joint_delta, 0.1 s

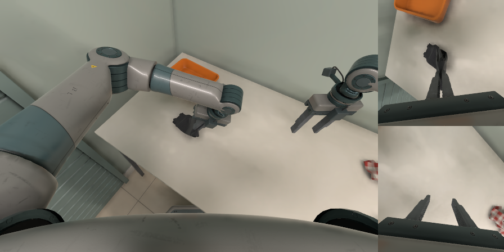R joints 98 77 -114 123 -98 75 -132, 447 -434 982, 0 0 -100, -1 -100 0, 70. L joints 76 0 -104 99 66 -100 97, 504 -38 904, 21 33 -92, -6 -94 -35, 7. Torso joints 813. Base. Head 0 58. Camera 124 -4 1523, 53 0 -85, 0 -100 0

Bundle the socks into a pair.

L479452471462479485516499 B500500500
